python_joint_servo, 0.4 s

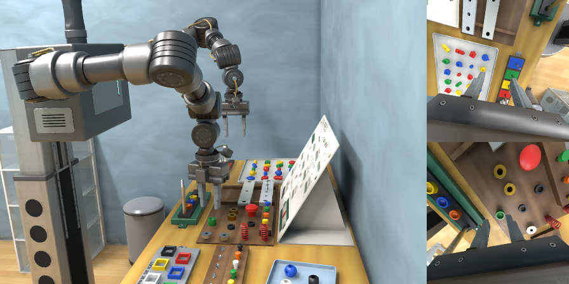R joints 98 13 -125 106 -56 -1 -69, 465 -126 64, 0 0 -100, 94 -34 0, 36. L joints 114 35 -125 112 -64 10 -107, 493 278 182, 0 0 -100, -100 0 0, 54. Torso joints 729. Base. Camera 687 -1191 502, -18 96 -23, 98 17 -6
right.servo_j([1.704, 0.224, -2.177, 1.857, -0.980, -0.026, -1.207])
right.gripper.move(0.036)
left.servo_j([1.985, 0.619, -2.184, 1.958, -1.114, 0.176, -1.868])
left.gripper.move(0.054)
torso.move(0.729)
base.move(0.000, 0.000, 0.000)

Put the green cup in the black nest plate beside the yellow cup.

right.servo_j([1.664, 0.242, -2.180, 1.832, -0.976, -0.059, -1.248])
left.servo_j([1.985, 0.618, -2.183, 1.958, -1.115, 0.177, -1.867])
